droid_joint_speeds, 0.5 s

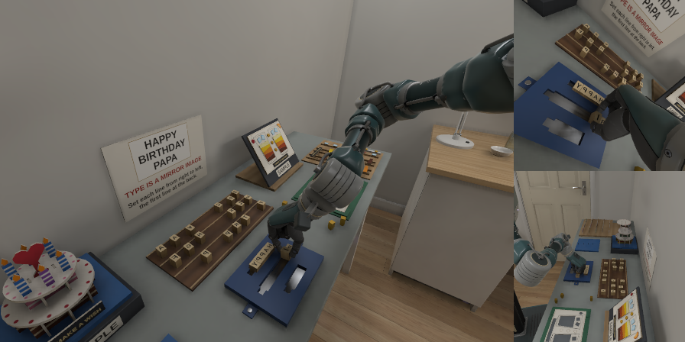R joints 49 57 -88 128 22 -83 99, 390 -154 837, -12 4 -99, 94 -32 -13, 8, tips 15 30 124, 16 62 125, 7 45 63, -10 43 56, -22 41 51. Torso joints 749. Base. Camera 344 265 1284, 24 -84 -49, -96 -28 1

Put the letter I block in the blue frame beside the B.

[-0.11, -0.01, -0.07, 0.05, -0.40, -0.06, 0.14, 1.00, 0.000, 0.000, 0.000, 0.000, 0.000, 0.000, 0.000, 0.000, 0.000, 0.000, 0.000, 0.000, 0.000, 0.000, 0.000, 0.000, 0.000, 0.000, 0.000]
